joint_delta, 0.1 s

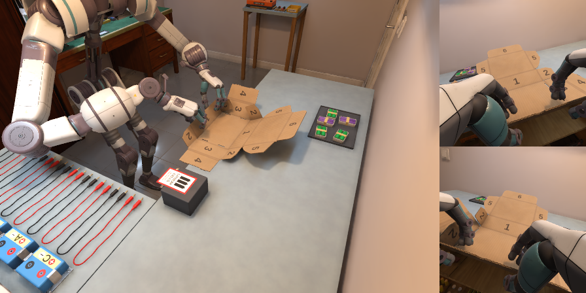R joints 47 49 -50 130 19 -63 74, 588 -77 896, 13 38 -92, 99 0 14, 32, tips 21 32 153, 30 84 154, 6 84 155. L joints 37 39 -37 130 19 -69 61, 586 61 899, 13 -38 -92, -99 0 -14, 33, tips 21 -31 153, 30 -84 155, 6 -84 154. Torso joints 494. Base. Camera 1126 -866 1582, -36 66 -66, 88 47 -1

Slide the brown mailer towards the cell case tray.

R500500500500500500500496t500504500i500497500m500496500 L499501501501501500500497t500497500i500504500m500503500 B500500500
